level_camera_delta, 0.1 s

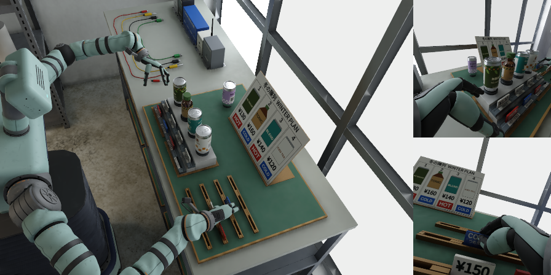R 111 1053 552, 22 77 59, 94 -33 8, 0, tips 16 50 96, 18 62 107, 3 60 106. L -170 974 1078, 7 71 -70, -99 0 -10, 74, tips 13 5 105, 18 -80 107, 4 -84 106. Base. Camera 1089, 3 78 63, 100 -4 0

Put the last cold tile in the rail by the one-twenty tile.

R501498500t501506496i500498500m500497499 L500500500500500500501t500500500i500496499m500500500
